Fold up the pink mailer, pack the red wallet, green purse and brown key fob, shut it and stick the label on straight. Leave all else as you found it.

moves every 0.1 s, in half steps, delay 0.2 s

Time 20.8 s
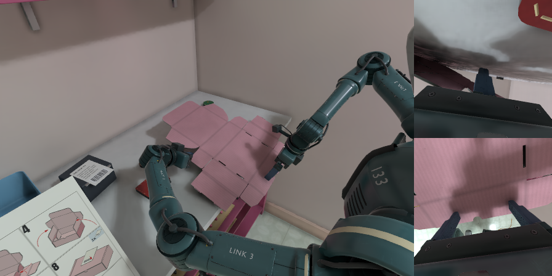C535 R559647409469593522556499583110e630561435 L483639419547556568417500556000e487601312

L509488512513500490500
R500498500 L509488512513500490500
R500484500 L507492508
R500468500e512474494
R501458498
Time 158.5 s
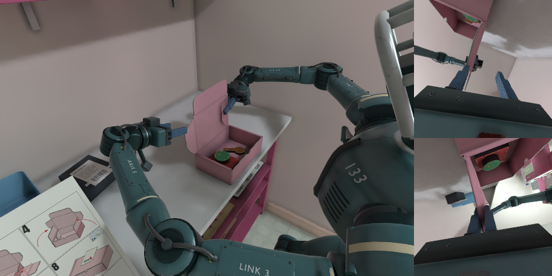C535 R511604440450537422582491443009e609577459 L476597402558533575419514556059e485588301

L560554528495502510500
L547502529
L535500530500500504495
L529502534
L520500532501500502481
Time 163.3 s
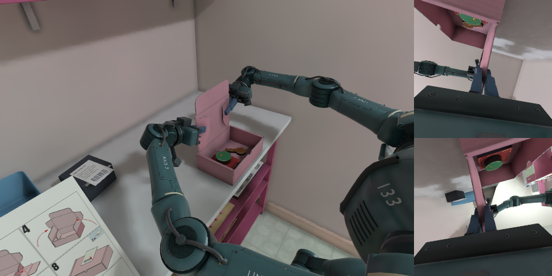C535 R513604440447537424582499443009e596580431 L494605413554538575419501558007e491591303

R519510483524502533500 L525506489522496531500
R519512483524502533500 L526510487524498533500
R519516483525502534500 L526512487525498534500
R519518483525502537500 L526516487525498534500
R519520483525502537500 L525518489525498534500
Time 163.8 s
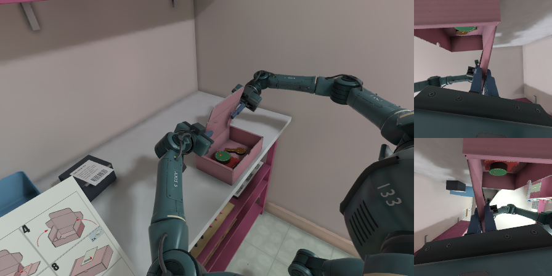C535 R519606436436535432577534446009e617581438 L500606409543536583424466555007e487595291

R519522483523502535500e555516499 L523520490524498533500
R518524484522502534500 L520520490522498531500
R514524485521502530500 L519520491522498528500
R512522487518502527500 L516520494520498525500
R509522489516502524500 L514518495517498522500
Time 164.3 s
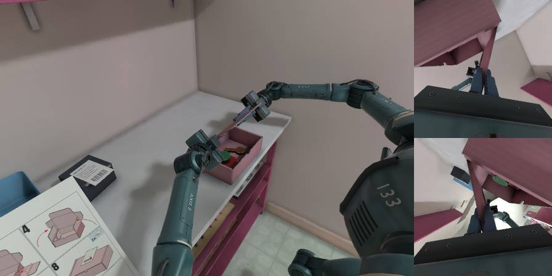C535 R524611432426528439560568458009e633586438 L506611405532530590440433544007e486600281

R508518491512500519500 L513516497515498516500
R502512493505500512500 L507508499509500508500
hold
hold
hold
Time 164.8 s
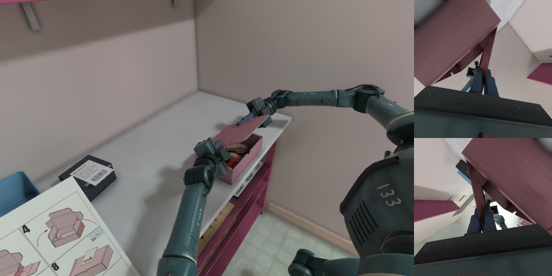C535 R527614430421522442547582467009e639590437 L508614403528524593453419534007e486603277

R497504497497500500510
hold
L503502503
hold
R501498501499502501507
R505498503
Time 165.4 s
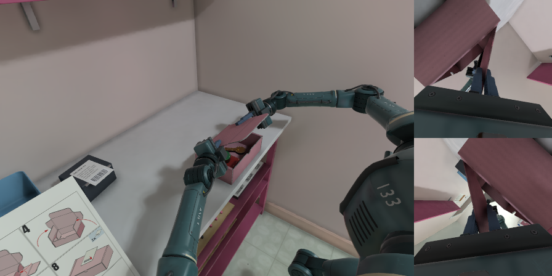C535 R526615430422522442548581467019e639590437 L508614404528523593453419534007e486603277

R516494518501502499500
R529490539503506497500
R546482552504510496500
R565474555507512493500
R563466538512500492489
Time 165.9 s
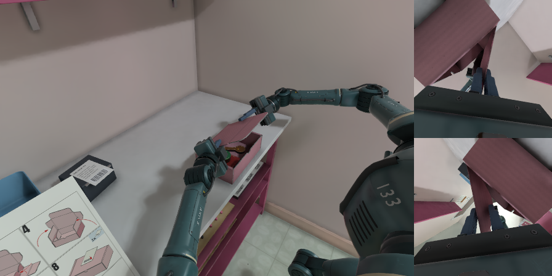C535 R531613435420524445547581466026e642589436 L509614404528523593453419534006e486603278

R545456511519478488500
R523450487526462485500e468468512
R510444469532458482500
R500444460535460482500
R490448453538464482500
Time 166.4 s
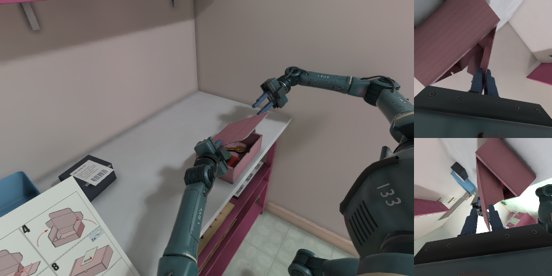C535 R543601440431541440558580488024e647583436 L509614404528523593453419534006e486603278

R482454446541468483500
R475460442543472486500
R471470440545476487500
R468478440548480487500
R465488440550482490500
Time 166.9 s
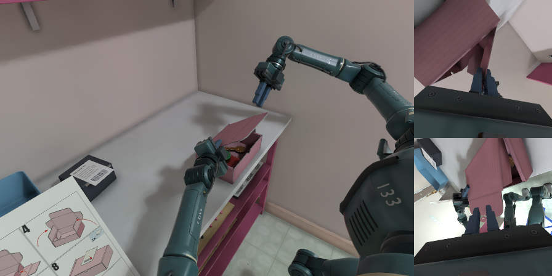C535 R539589426459573445566565537015e632572438 L509614404528523593453419534006e486603278

R464498441553484493500e450448486
R468508446554490498500
R468514448557492501500
R472520456558494505500
R475524466556496509500
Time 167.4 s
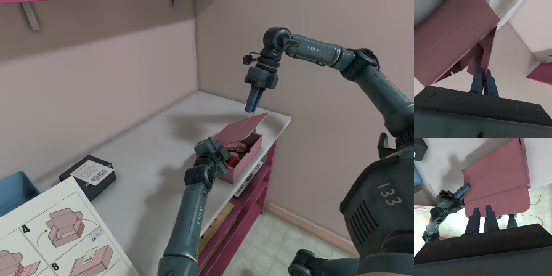C535 R531587412470593478563537569015e618559434 L509614404528523593453419534006e486603278

R483526478550498512500
R491522487542498511500
R501524489528500507500
R508534482511500504500
R508540479
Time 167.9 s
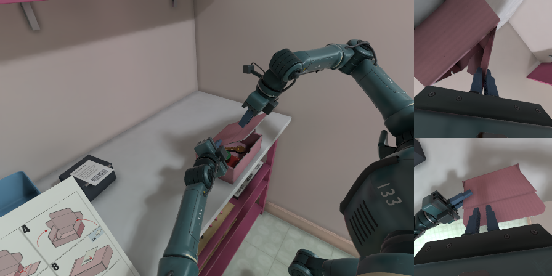C535 R526594403462589525558502581015e609551430 L509614404528523593453419534006e486603278

R503538482500500500500
R500540484e487506498
R498546489e489508499
R499550493
R500552497
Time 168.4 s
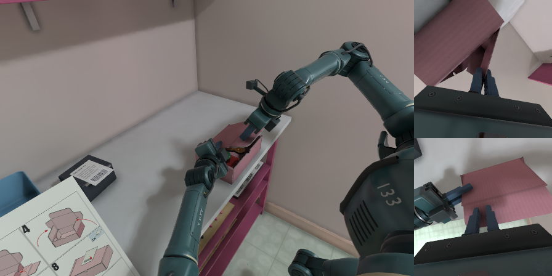C535 R527603398461588528559500581015e607552430 L509616404528524593453419535008e486604278

R499548501 L501488501502498496500
R493544504
R488534508
R484528515 L506488500503500495494
R481522517 L510486499500502494494
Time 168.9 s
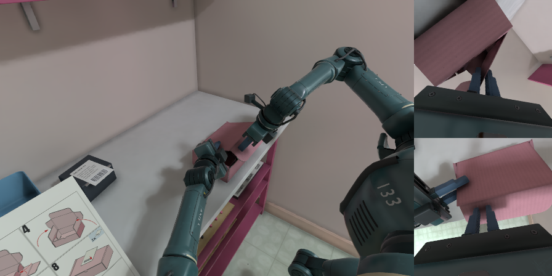C535 R526613398461587528558500581015e604556430 L508616404526525593454418535012e486603277

R479516519 L513488499500504494494
R482516516 L516492497503504497500
R488514511 L515508492503504503500
R495512507 L515514492506502510500
R498514504 L517518493509502513500
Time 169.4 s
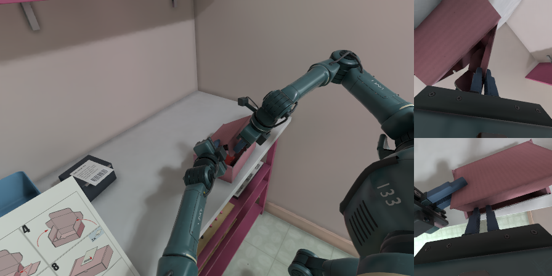C535 R522616400462588527558500581015e602558430 L508614404526522594453417532007e486603278

R497518503 L517520493509504516500
R499520501 L516522494509504516500
R500518500 L516522494509504516500
R504516499 L516522494509502516500
R506512498 L513520494508502515500e507520493
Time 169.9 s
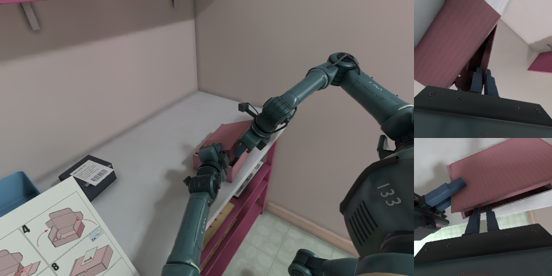C535 R523621400462588527558500581015e602560431 L509617403523516596466409523007e487605276

R507508496 L510520494505502512500e509524495
R506504498 L509516495502502506500e507520496
L507512496500502503500
L506510498
R497500503
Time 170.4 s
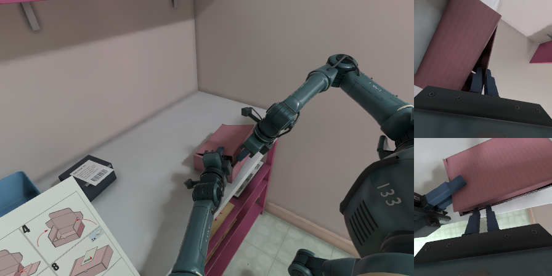C535 R525624398462588527558500581015e602562431 L510620402522511597475405517007e489610275

hold
R502488509500494500500
R512468519500482500500
R514448528501480501540
R512436529500490500540
R499444533498508494540
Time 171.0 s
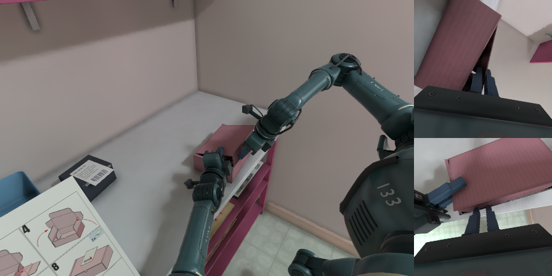C535 R527621400460588525553500585015e606561432 L510620402522511597476404517007e489611275

R483466541497530484540e470474484
R467486550494542478540e441474475
R454502557493544477540
R450512561493542477540
R450522558494540478540
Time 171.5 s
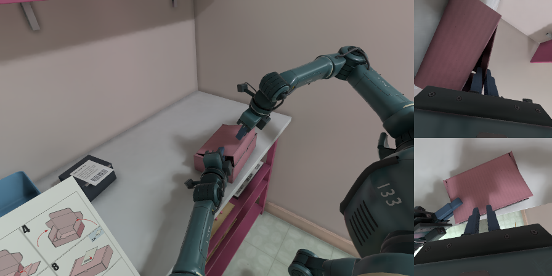C535 R524609411472592527564497576022e605555430 L511620402522511597476404517007e489611275

R458526546494538481540
R471526531494536481540
R483526517498528486540
R493530507500514494540
R499530501
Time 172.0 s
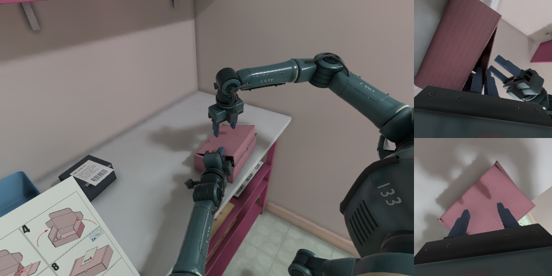C535 R512614424502597526586485548067e585558421 L511620402522511597476404517007e489611275

R500526503
R499522501 L501508499497500500513
R500516500 L501504499e503508497
R500518500 L500500497e504512496
L500500497e504514496
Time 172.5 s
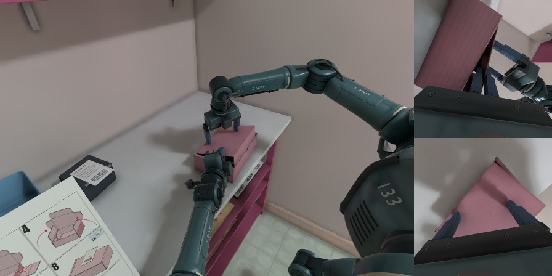C535 R511620425506596526589483543106e582562420 L511620402522512597476405517008e489611275

L496500490e502510487
L493498477
L488496460
L485490447
L483480438
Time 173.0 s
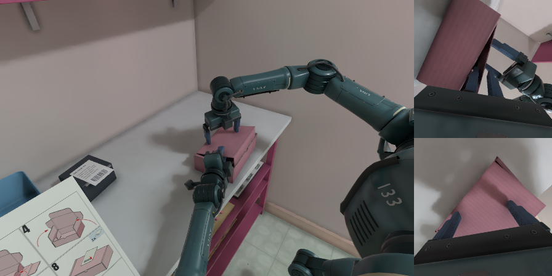C535 R511621425505597526589484543106e582562421 L511620400523513597476405518020e489613272

L482472431
R501514499503500500500 L488474447
R501516499507500507500 L494486476
R504520499510500515500
R503520500514500519500
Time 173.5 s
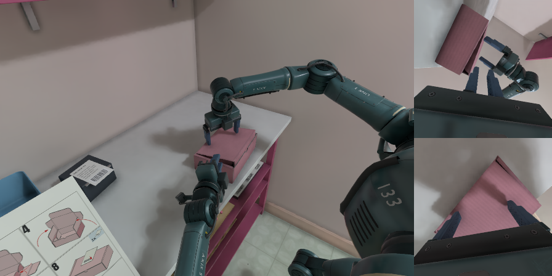C535 R511621425504596526589485542106e583562421 L507614383522513597476405518020e489609255

R503520500514500519500
R503522500514500519500
R503524500513500518500
R503524500510498515500
R503524500507498507500e505500503
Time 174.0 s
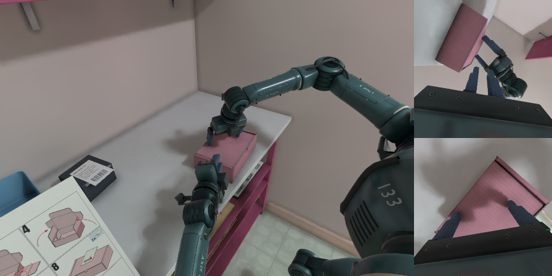C535 R512624425485592537591498541106e590562426 L507613383522512597476405518020e489609255

R501526501501500504500
R501516501496500498500
R501500501491500492500
R501474501492500494500
R501442501496500498500
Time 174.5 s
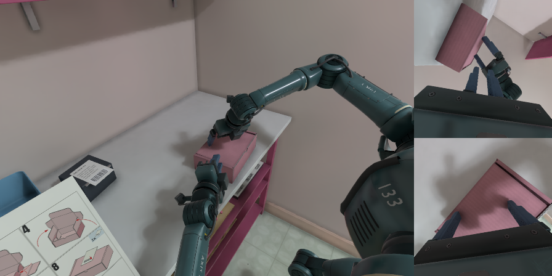C535 R512624424479588544591501542106e592560426 L507613383522512597476405518020e489609255

R501440499
R501470499
L500502500
hold
hold
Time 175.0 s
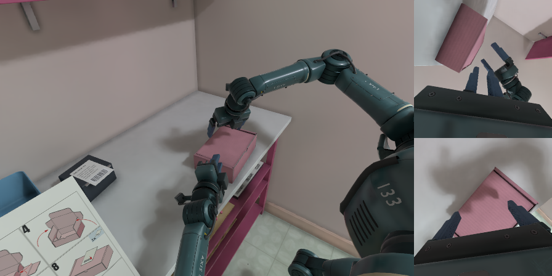C535 R512614424481590540591500542107e593556426 L506613383522513597476405518020e489609255

R495492510497490497460 L479498494491498502512
R492482521495478494460 L455496489481496506500
R488470532491468492460 L433494485474492507500
R483462539488462492460 L418494479470486508500
R483458544488460489460 L407492476467480508500
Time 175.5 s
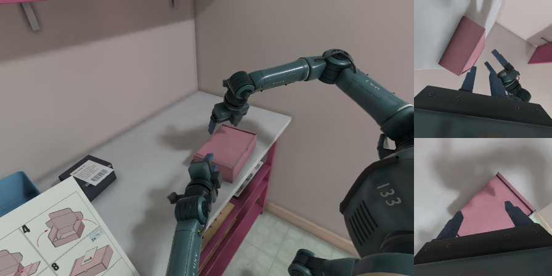C535 R511612427480591535586499551090e594556426 L500613381520522595478406526032e488606254

R485460543488460489460 L402492474468474507500
R485468535491464492463 L401494476470470505500
R490478525493472495500 L401494476470466505500
R495490512497486497500 L404494476473462505500
R498498504499496499500 L404494476474458504500e493462517
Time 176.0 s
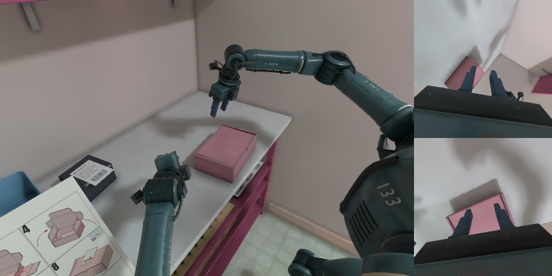C535 R507602438479596517563500578045e593557426 L474611374497550586474416548032e485593252

L404494476479456503500
R500500500 L405492477481452503500
L409494479483448505500
L414494478486446505500
L420496480491446505500
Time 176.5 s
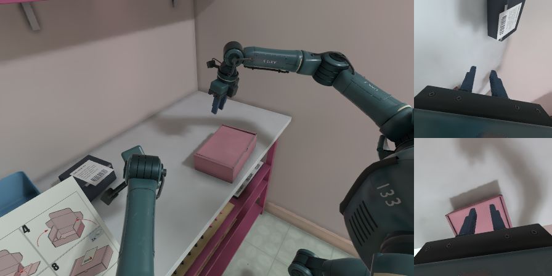C535 R506601439479597515560501580031e592558425 L447609368462566565456426550032e483584258

L429496483493446507500
L446498487494456505500
L461498492498466504500
L480502496500480503500
L494502500
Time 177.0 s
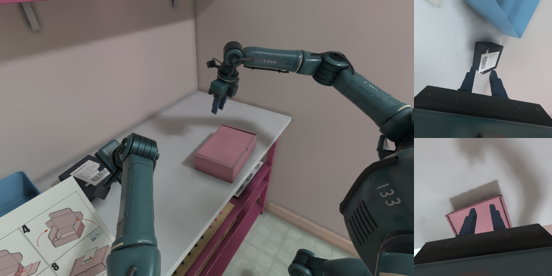C535 R507601439479597515560500580031e592558425 L428608362435568535440426531032e482580270

hold
hold
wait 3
L501502501
hold
hold
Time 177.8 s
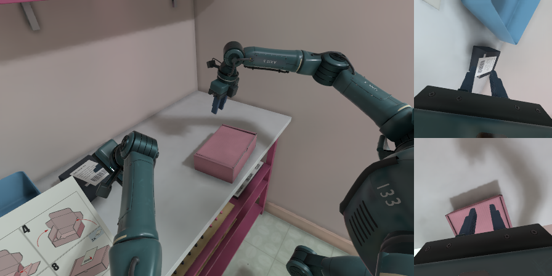C535 R506601439479597515560500580031e592558425 L426608362433567531439426528032e483580273

hold
B500498500
B499493501
B497486501
B496480502
B495474502
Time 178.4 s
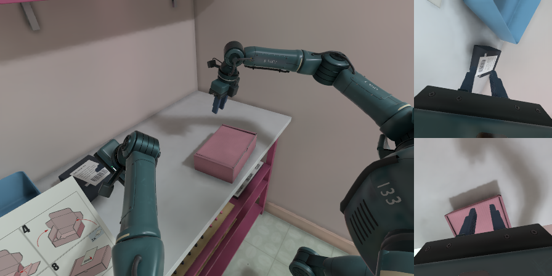C535 R507601440479597515560500580031e593558426 L428609363433567531439426528032e483580274

B494470503
B494468503
B494467503
B494468502
B495471502
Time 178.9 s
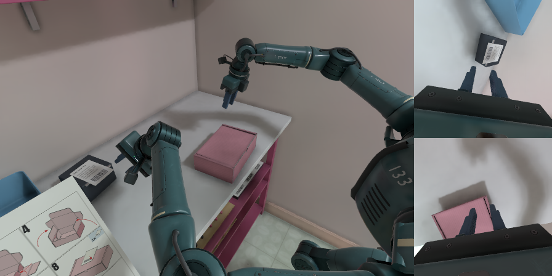C535 R518601450479597515559500581031e602558436 L439608372432567531439426527032e494580282

B496476502
B497482502
B498489501
hold
hold
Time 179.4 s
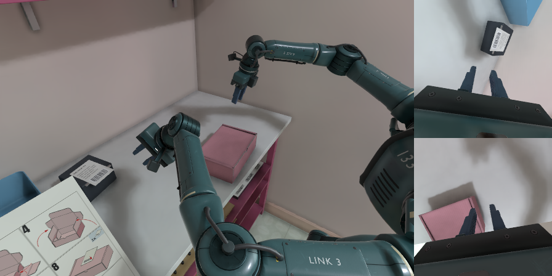C535 R527601459478597515558501581031e612558446 L448608381432567530439426527032e505580292

hold
hold
hold
hold
L481498490
L462496480
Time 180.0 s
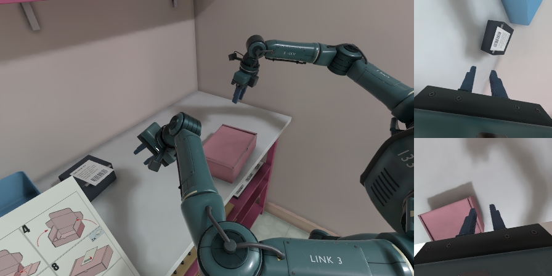C535 R527601459479597515558500581031e613558447 L448608381432567530439426527032e506580292

L447494469500502500500
L436492462
L433498468
L438506479
L452514493
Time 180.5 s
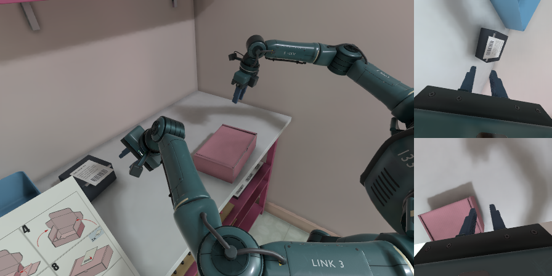C535 R527601459479597515558500581031e613558447 L437607375433567531439426528032e506580290

L469516500
L487512503
L496504501
hold
hold
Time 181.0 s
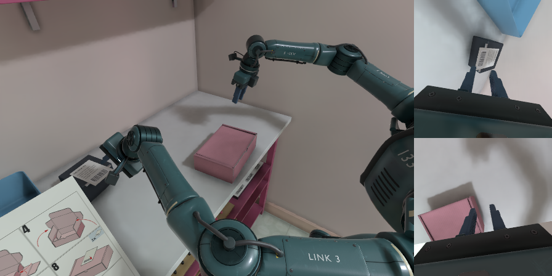C535 R527601459479597515558500581031e613558447 L426610372433567531439426528032e506581294

hold
hold
hold
L499498498
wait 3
L491524502505500512500
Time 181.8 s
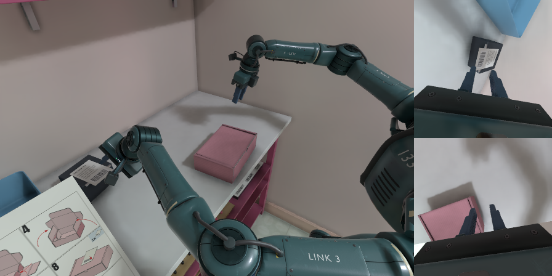C535 R527601459479597515558500581031e613558447 L426610372433567531439426528032e506581294

L480548504510502521500
L474558506510502521500
L472546513508500519500
L470534517
L466524516503500503490
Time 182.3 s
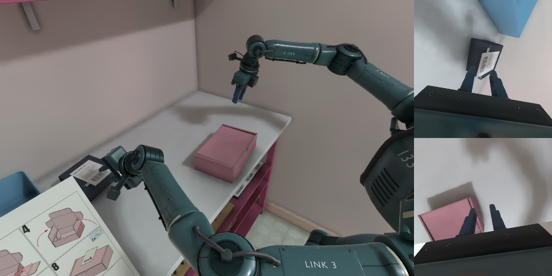C535 R527601459479597515558500581031e613558447 L421619373425556535449417523032e506587292

L468514514
L476508512500500500478
L485502507
L490498503500500503485
hold
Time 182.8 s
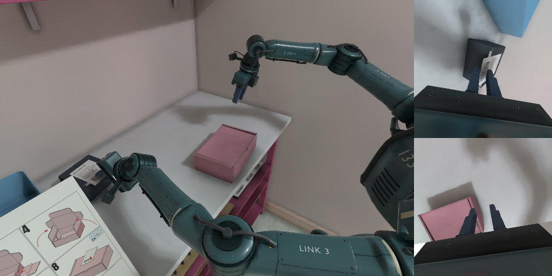C535 R527601459478596515558500581031e613558447 L415624377423553536452415522010e508590302

L498500501
L499504498
L502510499
hold
L503512497498500494500
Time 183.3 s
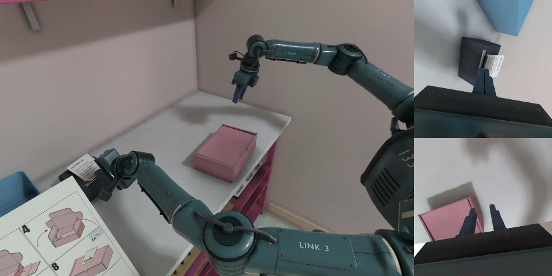C535 R527601459478597515558500581031e613558447 L413622378422551536454414522000e508589304

L503510497
hold
L503502497
L503494497
L507476496
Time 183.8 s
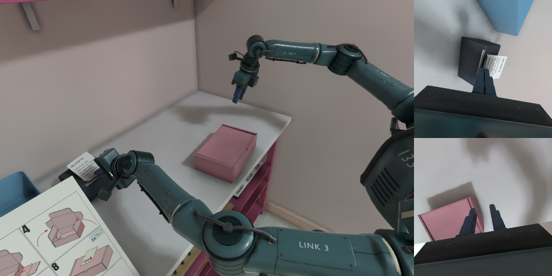C535 R527601459479597515558500581031e613558447 L413621378422551536453414522000e508589304

L512456495
L521442490
L528436487
L531432484
L531438487
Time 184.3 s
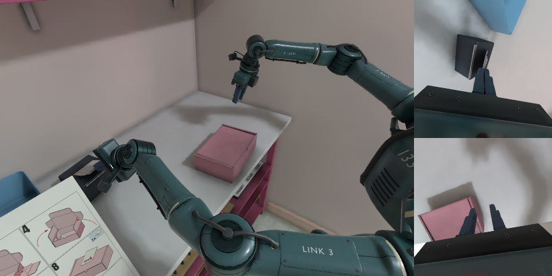C535 R527601459479597515558500581031e613558447 L416612376423553536452415523000e507585300

L523452491
L515470493
L507486496
hold
hold
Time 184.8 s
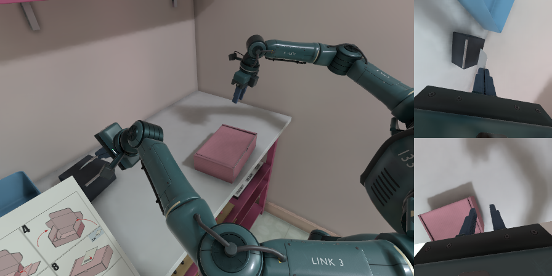C535 R527601459479597515558500581031e613558447 L423599373423553535452415522000e506579292

hold
R498502491496512495494 L521502509
R496504480491524492500 L544502518
R494504468485534489500 L565502526500502500500
R493506461481540484500 L580502532
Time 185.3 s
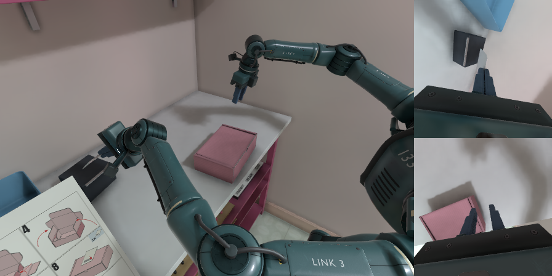C535 R527601458481597514563501578025e612558446 L426598374423553536452415522000e506579291

R493506458481540484500 L592502534
R494506463486538486500 L596504536500502500500
R496504474488530489500 L601504538
R497502484491520492500 L598504538e501494523
R498502491496510495500 L598504540500502500500e502492533
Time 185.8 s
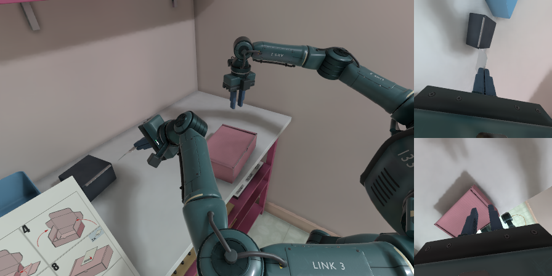C535 R525602449496600504585501553025e601558439 L447599382423553537453415523000e506580289

R500500497499504498500 L600502541
R500500500 L600502541
L597504543500502500500
L596504545
L596504545498502501500
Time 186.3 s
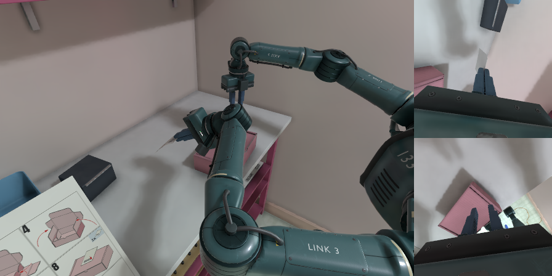C535 R525602446500600500590500544025e598559436 L474599393423552538453415523000e507579298

L596504547
L594504549500502500500
L592504556e532474578
L588504557501502502500e538456575
L575504554501504502500e539458564
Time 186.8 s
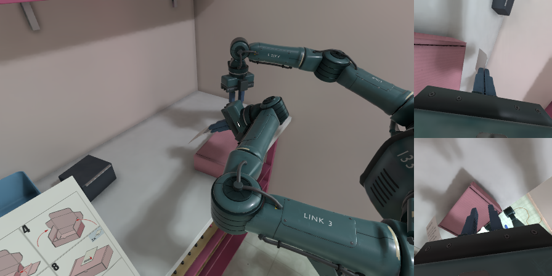C535 R525602446500600500590500544025e598559436 L503600407424551540454414524000e511578316

L561506547
L547502536500502500500
L534500524
L519500513
L505500503500502500500
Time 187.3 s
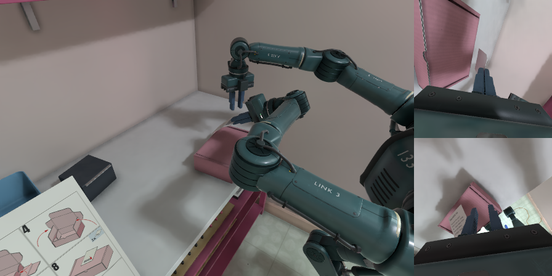C535 R525603447500600500590500544025e598559436 L519601419424550541456414524000e521571333

hold
L500500500
hold
hold
L499514498500498500500e503494503
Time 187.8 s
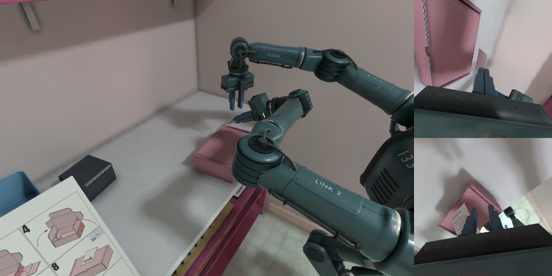C535 R525602446500600500590500544025e598559436 L522601421424550542456414525000e522571335

L497526497500494500500e506492508
L497528497500494500500e506496508
R499502498 L499530498500494500500
R490508488501500502500 L503532497
R478518474503500503500 L507534496
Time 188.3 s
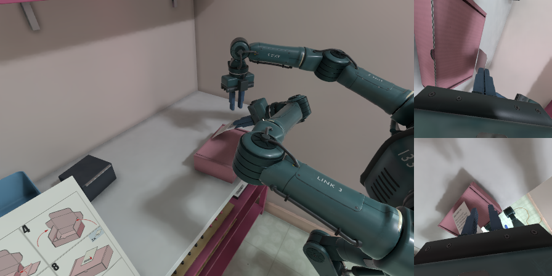C535 R525603447500600500590500544025e598559436 L521606421423550539456413523000e523570336

R465528462501500504500 L510534494e503502503
R457534453501500504500 L512532492e506494508
R452542446504500505500 L512528495e505498506
R450544445504500505500 L509528495e503504503
R460546456502500506500 L507526496e502514506
